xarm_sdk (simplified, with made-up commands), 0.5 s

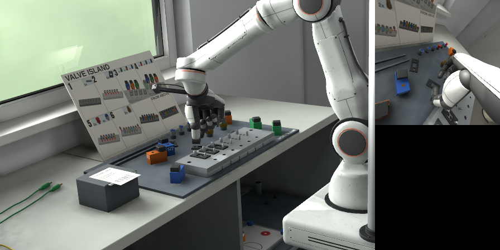R 598 -34 33, 1 -1 -100, 42 -91 1, 17, tips 24 39 155, 24 94 157, 9 61 105, -14 57 94, -30 56 84. Base. Camera -564 1422 656, 61 -74 -29, -78 -62 -8
arm.set_servo_cartesian([597.5, -33.7, 33.0, 179.2, -0.1, 24.9])
arm.set_gripper_position(107)
arm.move_thumb(24.2, 39.2, 154.9)
arm.move_index(24.2, 94.0, 156.9)
arm.move_middle(9.0, 61.4, 105.3)
arm.move_ring(-14.0, 57.3, 94.2)
arm.move_little(-30.1, 55.6, 84.3)
base.move(0.0, 0.0, 0.0)

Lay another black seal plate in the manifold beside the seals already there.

arm.set_servo_cartesian([597.6, -33.7, 4.8, 179.2, -0.3, 24.9])
arm.move_thumb(24.0, 38.7, 154.9)
arm.move_index(24.2, 93.9, 156.8)
arm.move_middle(8.3, 61.8, 105.0)
arm.move_ring(-14.1, 57.3, 94.2)
arm.move_little(-29.8, 55.6, 84.5)
base.move(0.0, -0.1, 0.0)
